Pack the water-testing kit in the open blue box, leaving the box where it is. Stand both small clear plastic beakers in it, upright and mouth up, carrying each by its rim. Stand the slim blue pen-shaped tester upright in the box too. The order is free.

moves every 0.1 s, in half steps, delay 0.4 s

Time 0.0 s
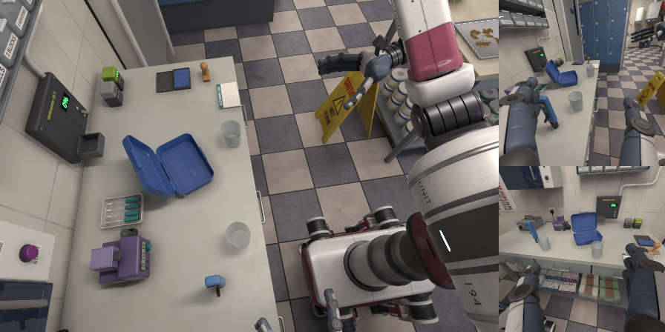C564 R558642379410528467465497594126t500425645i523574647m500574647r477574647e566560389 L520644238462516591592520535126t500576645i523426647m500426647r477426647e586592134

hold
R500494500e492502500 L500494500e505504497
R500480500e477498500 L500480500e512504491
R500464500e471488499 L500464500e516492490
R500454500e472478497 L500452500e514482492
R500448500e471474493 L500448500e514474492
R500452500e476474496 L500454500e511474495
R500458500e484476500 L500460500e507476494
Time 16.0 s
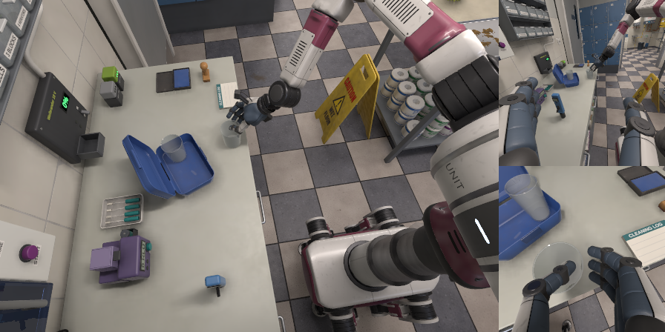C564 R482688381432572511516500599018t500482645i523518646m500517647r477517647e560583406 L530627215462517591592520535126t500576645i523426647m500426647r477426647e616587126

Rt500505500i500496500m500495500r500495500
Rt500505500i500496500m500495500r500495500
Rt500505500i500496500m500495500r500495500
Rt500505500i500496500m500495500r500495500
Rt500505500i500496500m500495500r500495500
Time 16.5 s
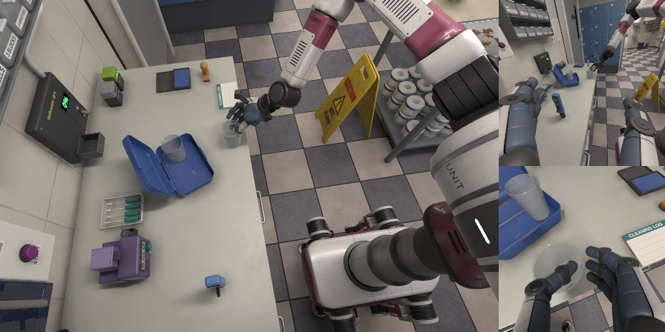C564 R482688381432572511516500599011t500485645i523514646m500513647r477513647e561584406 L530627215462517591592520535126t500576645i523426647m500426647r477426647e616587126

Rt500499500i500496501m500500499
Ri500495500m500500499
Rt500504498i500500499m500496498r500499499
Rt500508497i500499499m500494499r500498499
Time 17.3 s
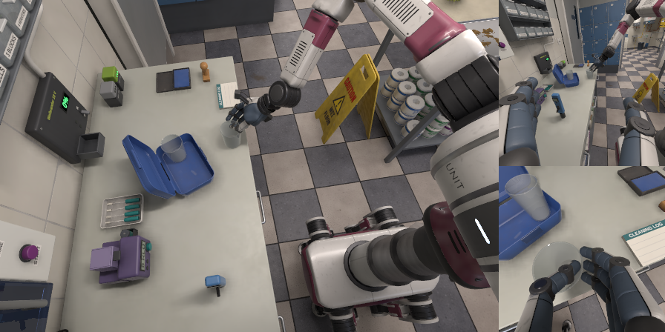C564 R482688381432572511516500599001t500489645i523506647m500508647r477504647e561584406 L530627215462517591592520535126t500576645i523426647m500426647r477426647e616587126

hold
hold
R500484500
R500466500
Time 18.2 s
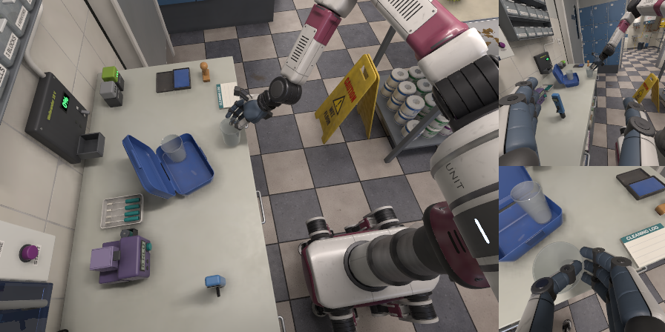C564 R482683381432572511516500599000t500492645i523506646m500508647r477503646e562581406 L530627215462516591592520535126t500576645i523426647m500426647r477426647e616587126

R500494500
hold
hold
R488500487
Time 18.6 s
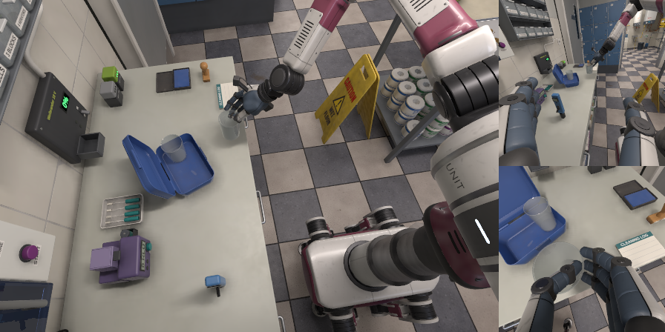C564 R482674381432572511516500599000t500492645i523506646m500508647r477503646e564572405 L530627215462516591592520535126t500576645i523426647m500426647r477426647e616587126

R473500470
R461498452502502499500
R448496437
R442496428500502500500
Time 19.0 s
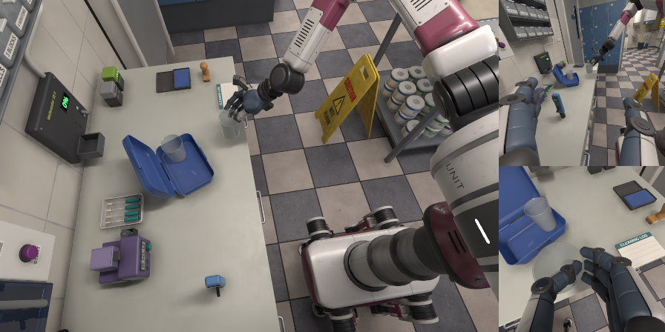C564 R482673381432572511516500599000t500492645i523506646m500508647r477503646e564571404 L530627215462517591592520535126t500576645i523426647m500426647r477426647e616587126

R439498425
R438496423498502501500
R438496423t500507497i500498499m500491496
R439496425501502502500
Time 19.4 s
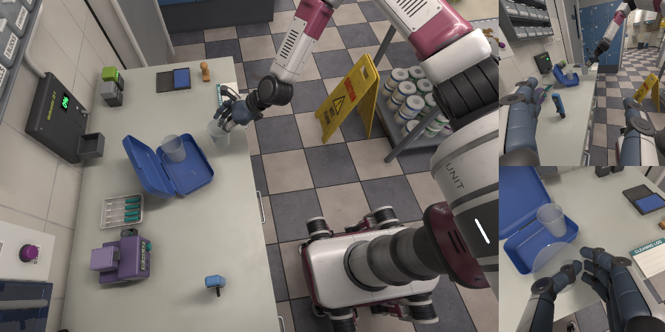C564 R473673369432572513517499598000t500492645i523506646m500508647r477503646e553570397 L530627215462517591592520535126t500576645i523426647m500426647r477426647e616587126

R442500428
R457518445
R472536466500500500500
R486548485
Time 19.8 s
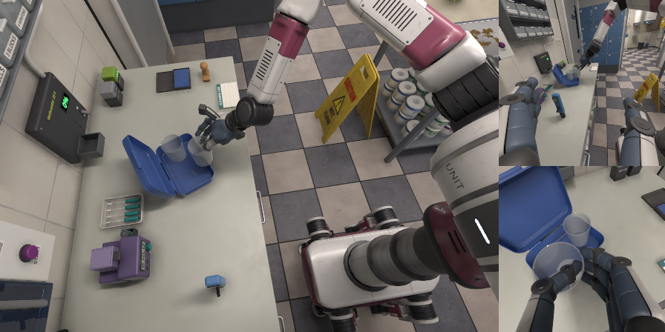C564 R459672353432572513519500598000t500492645i523506646m500507647r477503646e537568381 L530627215462517591592520535126t500576645i523426647m500426647r477426647e616587126

R495552497
R501542502
R501526502
R502518501
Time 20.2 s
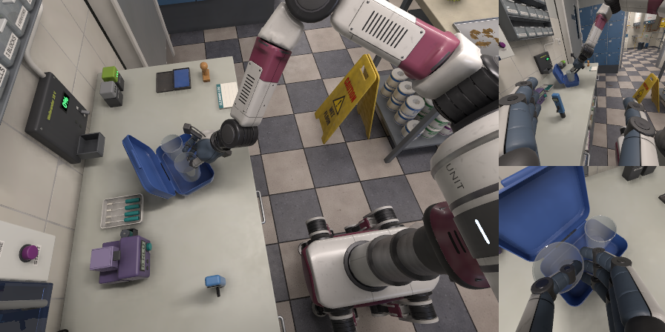C564 R451677342432572514520499598000t500492645i523506646m500507647r477503646e527572368 L530627215462517591592520535126t500576645i523426647m500426647r477426647e616587126

R502516499
R500510500
hold
hold
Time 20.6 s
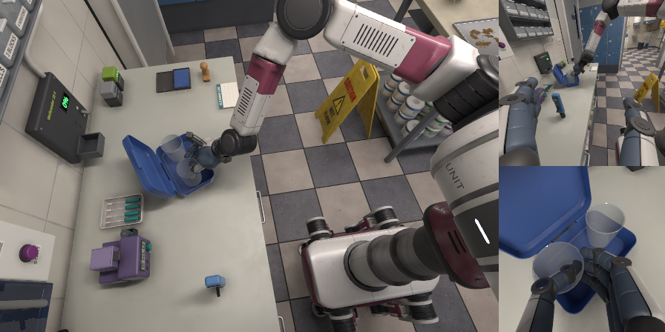C564 R451685342432572514520499598000t500492645i523506646m500507647r477503646e525579367 L530627215462517591592520535126t500576645i523426647m500426647r477426647e616587126

Rt500506498i500499500m500493497r500498499
Rt500502499m500498499r500499500
Rt500499500i500501500m500501500r500501500
Rt500498500i500502500m500502500r500502500
Rt500497500i500503500m500503500r500504500
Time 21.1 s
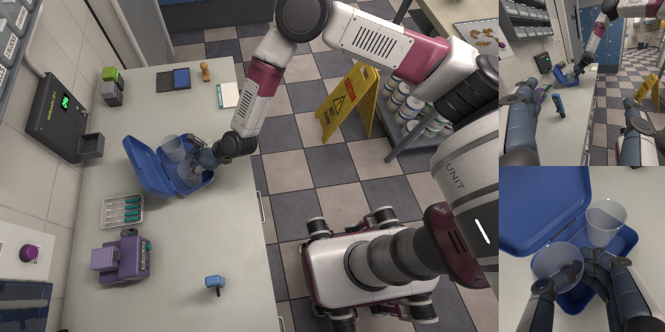C564 R451687342432572514520499598000t500492645i523507646m500507647r477503646e524581366 L530627215462517591592520535126t500576645i523426647m500426647r477426647e616587126

Rt500496500i500505500m500504500r500505500
Rt500489499i500510500m500509499r500513500
Ri500508500
Rt500493500
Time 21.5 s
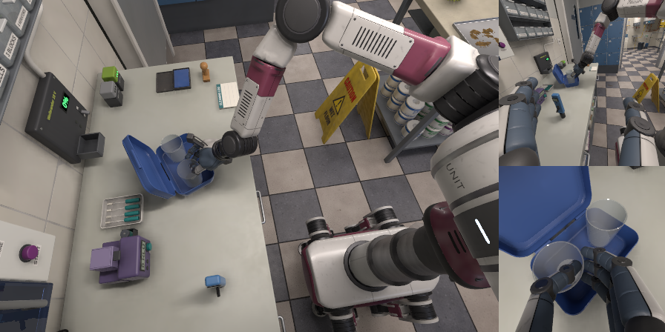C564 R451687342432572514520499598001t500490645i523508646m500509647r477504646e524581366 L530627215462517591592520535126t500576645i523426647m500426647r477426647e616587126

Rt500498500
hold
hold
R502484499
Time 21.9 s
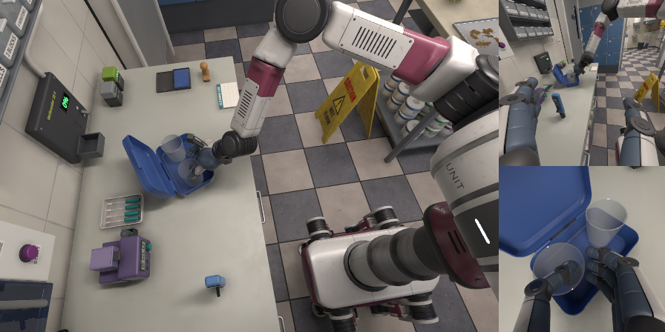C564 R451687342432572514520499598016t500482645i523516646m500516646r477514646e524581366 L530627215462517591592520535126t500576645i523426647m500426647r477426647e616587126

R506466498
R514454498r500501500
R518450497
R520458497
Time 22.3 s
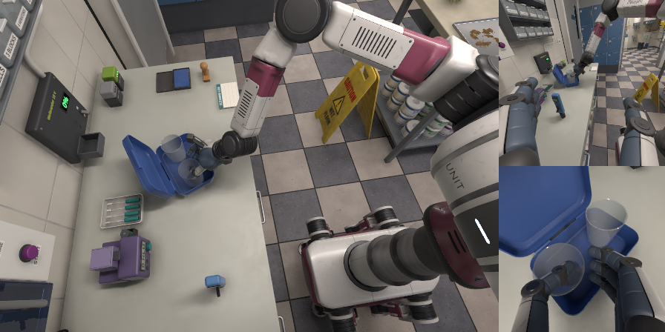C564 R451687342432572514520499598021t500480645i523518646m500519646r477518646e524581366 L530627215462517591592520535126t500576645i523426647m500426647r477426647e616587126

R515470496
R510484497
hold
hold
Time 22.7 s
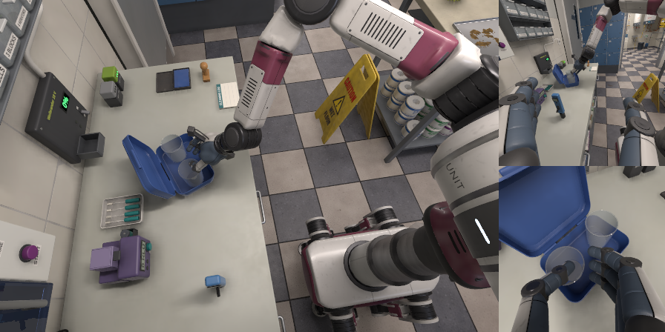C564 R454677342432572514520499598021t500480645i523518646m500519646r477518646e527573369 L530627215462516591592520535126t500576645i523426647m500426647r477426647e616587126

hold
Rt500497501i500505502m500503501r500504502
Rt500484505i500522505m500516504r500521505
Rt500464505i500551501m500535504r500550501
Rt500454501i500569487m500543501r500569487
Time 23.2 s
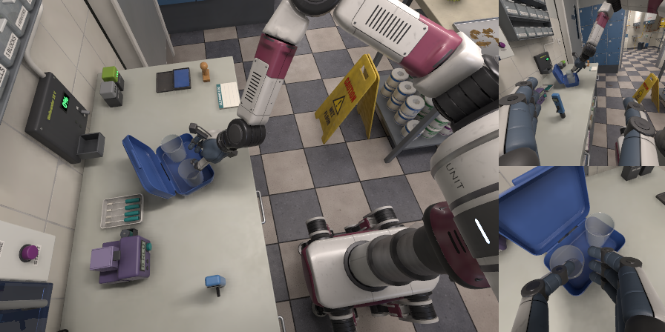C564 R456674341432572514520499598021t500480645i523518646m500519646r477519646e529570370 L530627215462517591592520535126t500576645i523426647m500426647r477426647e616587126

Rt500461496i500554484m500539496r500554484
Rt500475495m500524495
Rt500485496i500513491r500513491
Rt500491497i500511491r500511491
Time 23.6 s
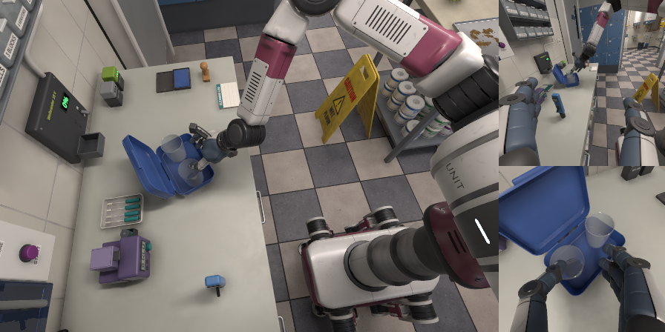C564 R456674341432572514520499598066t500459650i523553651m500542651r477552651e529570369 L530627215462517591592520535126t500576645i523426647m500426647r477426647e616587126

Rt500495499
R504496491t500507499m500492500
R510492475t500512500m500488500
R518484452500496500500m500488500
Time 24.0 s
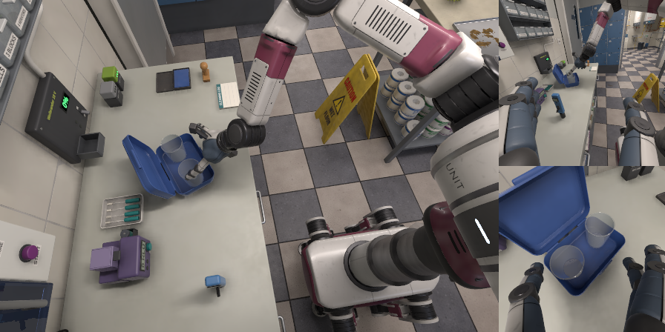C564 R456674341432572514520499598126t500427646i523595635m500573647r477595635e529570369 L530627215462517591592520535126t500576645i523426647m500426647r477426647e616587126

R526478427500494500500t500508499m500489500
R531474413499494502500t500507499m500489500
R535474406501494502500t500507499m500489500
R537472403500494500500t500507500m500489500
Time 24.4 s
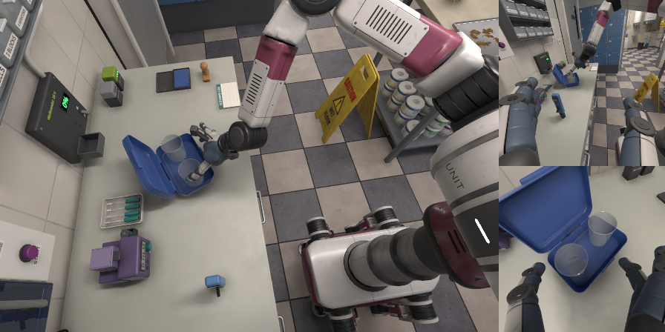C564 R457673338432572514519499598112t500434646i523602629m500563647r477602629e529569368 L530627215462517591592520535126t500576645i523426647m500426647r477426647e616587126

R537470403500494500500t500507500m500489500
R535470406498494501500t500508500m500488500
R535472406500494500500t500509500m500488500
R535472404500494500500t500509500m500489500
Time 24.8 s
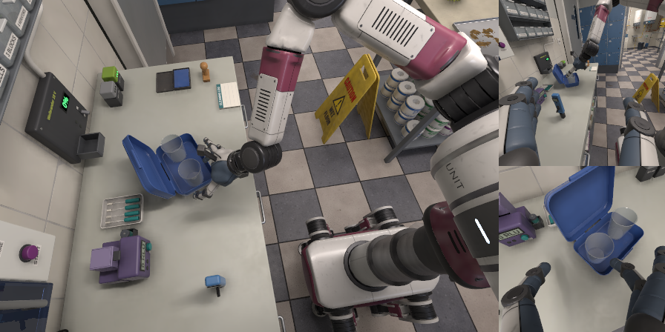C564 R464667319431571511515499599091t500442645i523602629m500550647r477602629e526565360 L530627215462517591592520535126t500576645i523426647m500426647r477426647e616587126

R537472403500492500500t500509500m500495500
R537472403501492502500t500509500m500496500
R535472406499494502500t500509500
R535472404498494501500t500511500
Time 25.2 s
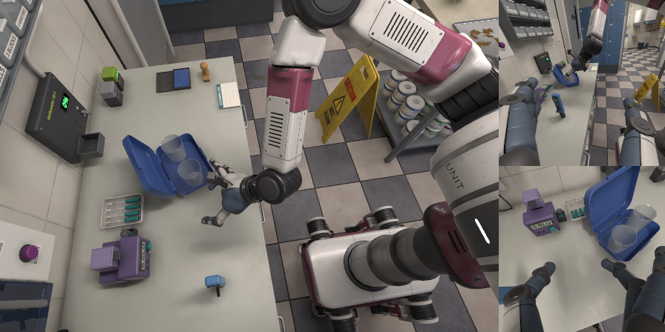C564 R472661298430571508510500599069t500450645i523602629m500536647r477602629e525560346 L530627215462517591592520535126t500576645i523426647m500426647r477426647e616587126

R532474403500494500500t500501499i500500501m500495499r500500501
R526484404500492500500t500504499i500497503m500491498r500498502
R515500407499492502500t500501500i500499500m500500499r500500501
R500516430499492502500t500505500i500499500m500498500r500499501
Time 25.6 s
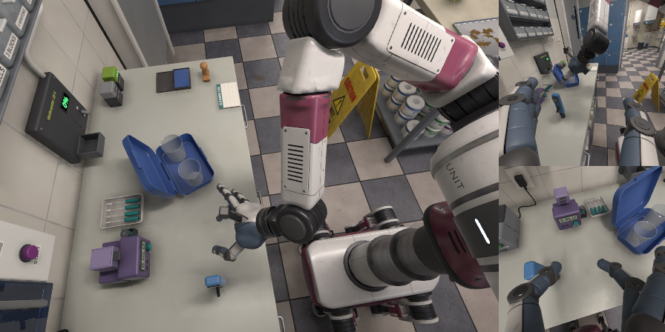C564 R480654277429570504506500600054t500460645i523602629m500532647r477602629e525556331 L530627215462517591592520535126t500576645i523426647m500426647r477426647e616587126

R488524464500494500500i500504496m500505501r500501499
R487522489500496500500i500504496
R491512498i500504496
R498504499498498501500
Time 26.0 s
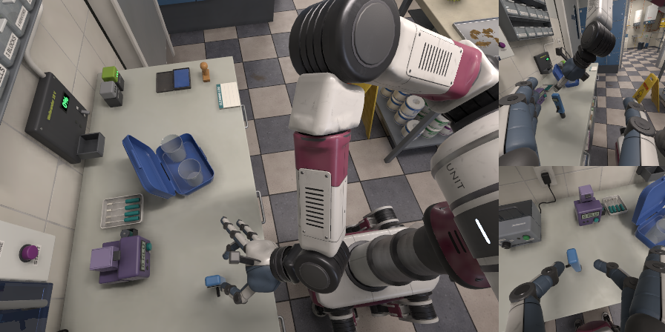C564 R485652257428570500500500600046t500464645i523599632m500527646r477602630e527556315 L530627215462517591592520535126t500576645i523426647m500426647r477426647e616587126

hold
hold
Ri500504496
hold
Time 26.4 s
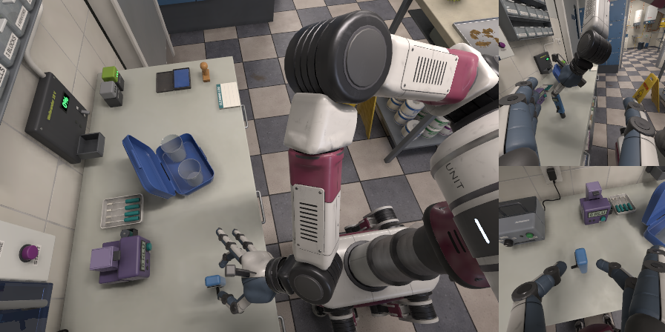C564 R483656254428570499498500600046t500467645i523598633m500530646r477602629e525560311 L530627215462517591592520535126t500576645i523426647m500426647r477426647e616587126

R494510502t500501500i500502498m500499500
R486526502i500505496
R479538499t500502500m500497500
R479540499t500506499i500503497m500492499r500497503
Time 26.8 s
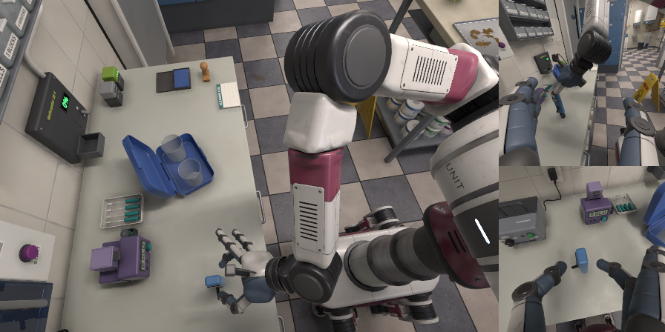C564 R483656254428570498498501600046t500467645i523598633m500531646r477602629e525560312 L530627215462517591592520535126t500576645i523426647m500426647r477426647e616587126

R479536499t500502500i500503497m500498500r500500501
R484530500i500503497m500501500r500501500
R490522501i500504496
hold
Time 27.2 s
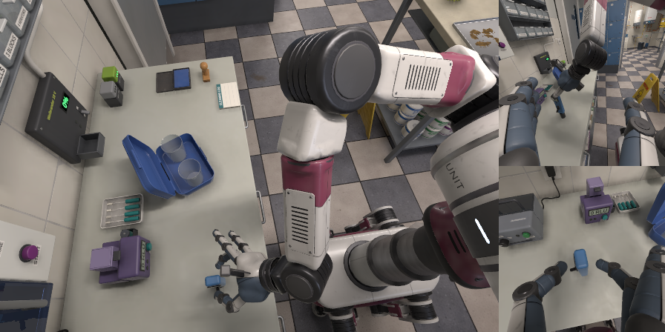C564 R479662254428570498498501600043t500468645i523600631m500529646r477602629e524564311 L530627215462517591592520535126t500576645i523426647m500426647r477426647e616587126

hold
hold
Rt500505500m500496500
hold
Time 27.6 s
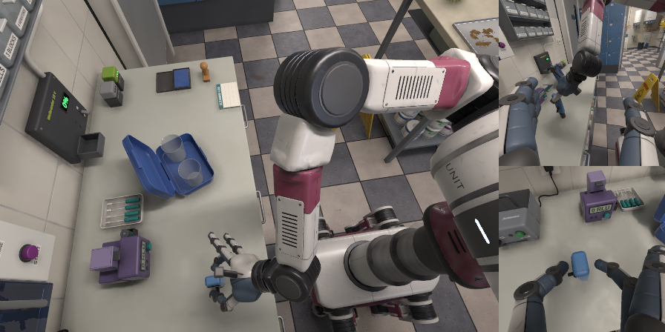C564 R476668254428570498498500600040t500470645i523599632m500528646r477602630e522570310 L530627215462517591592520535126t500576645i523426647m500426647r477426647e616587126

Rt500505500i500504496m500496500
Rt500505500m500496500
Rt500505500m500496500
Rt500505500m500496500
Rt500505500m500496500
